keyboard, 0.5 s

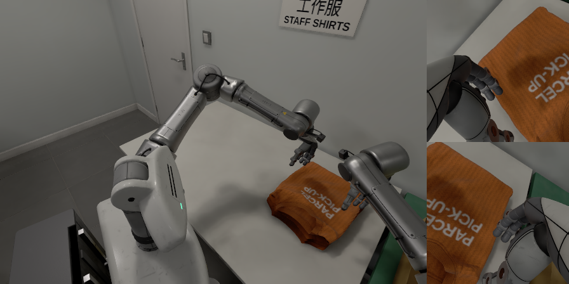R 441 598 409, -29 94 -18, 80 35 49, 59, tips 12 13 134, 25 88 135, 7 88 135, -11 89 131. L 333 594 598, -29 94 -18, -80 -34 -49, 59, tips 13 -14 134, 24 -88 135, 6 -88 135, -11 -89 132. Base. Camera 792, -1 63 78, 100 2 0

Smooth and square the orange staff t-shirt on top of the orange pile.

R> a18 f21 s4 q2 L> x1
